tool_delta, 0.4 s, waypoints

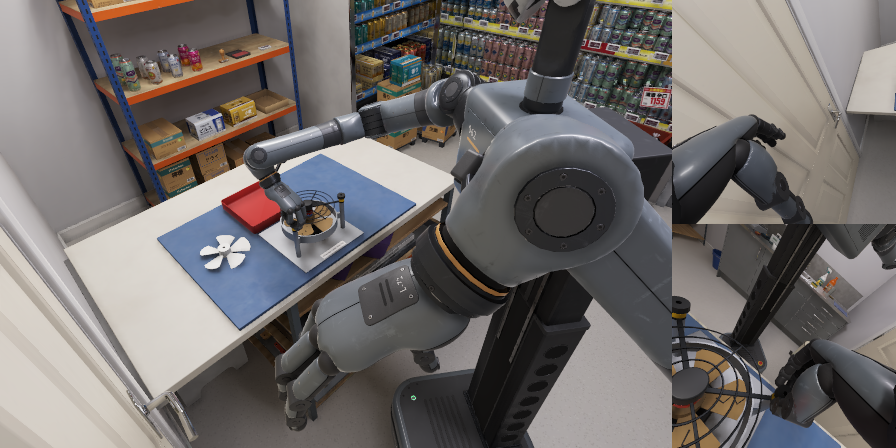R -164 782 931, 1 100 0, 75 -1 -66, 17, tips 18 28 123, 25 60 125, 6 62 125, -14 43 56. L 7 331 188, 0 100 0, 99 0 12, 96, tips 17 13 122, 29 -106 123, 6 -107 125, -18 -107 121. Base. Camera 946, -3 65 76, 100 5 0

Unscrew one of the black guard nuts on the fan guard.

R498501500500500500506t500497500i500503500m500504500r500500500 L500500500 B500500501
